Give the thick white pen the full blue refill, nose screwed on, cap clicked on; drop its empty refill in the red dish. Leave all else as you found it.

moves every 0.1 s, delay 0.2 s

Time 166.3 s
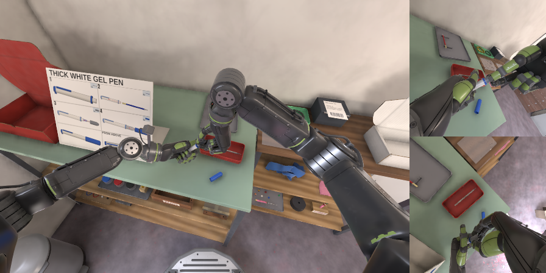C549 R499601335431572511571570493001t515538624i524557625m506550623r490543556l478542551e575583307 L498620329581535453458479412000t554400578i523454556m505456553r487458547l471458544e393593278 E500549

Rt500498500i500502500m500502500
Rt500496500i500504500m501504500
Rt501493500i500507500m501511501r500499502l500499501
Rt501493500i500505500m501513501r500498504l500498504
Rt501497500i499502500m500512502r500497505l501498506
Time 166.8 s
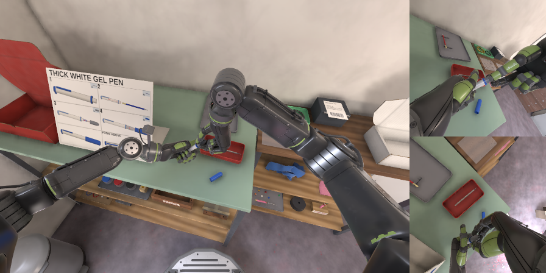C549 R499601335431572511571570493008t514534624i524561626m506553623r490543556l478542551e575583307 L498620329581535453458479412000t554400578i523454556m505456553r487458547l471458544e393593278 E500549

Rm500505501r500499506l500500504
Rm500500501l501500502 Li500499499r500499499
Rm500498500r500500504l500500502
R500499499507492499500e507492501
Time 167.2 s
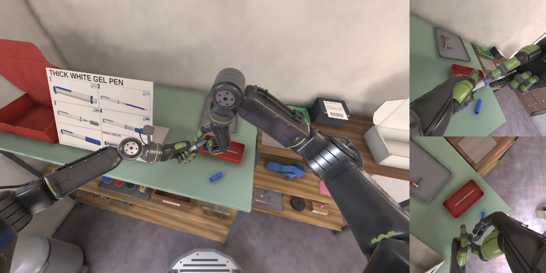C549 R499601335431572511571570493020t515530624i523564626m507566625r490540562l478540556e575583307 L498620328581535453458479412000t554400578i523454556m505456553r487458547l471458544e393593278 E500549

R500499499522477496500l500500502e519485501
R501498499534465495500r500500501
R502499498538460494500
R502498498539460494500
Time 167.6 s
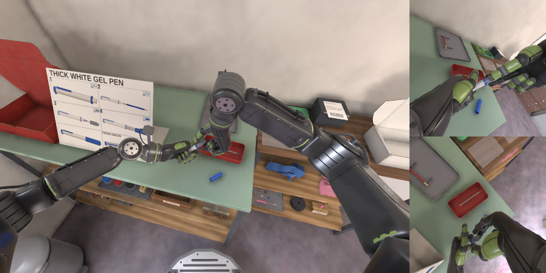C549 R498601335432572511572565523019t515530624i523564626m507564625r490540565l478540558e582579306 L498620328581535453458479412000t554400578i523454556m505456553r487458546l471458544e393593277 E500549

R501499498538460494500l501499501
R501499499538460494500
R501499499538460495500
R501499498538460495500
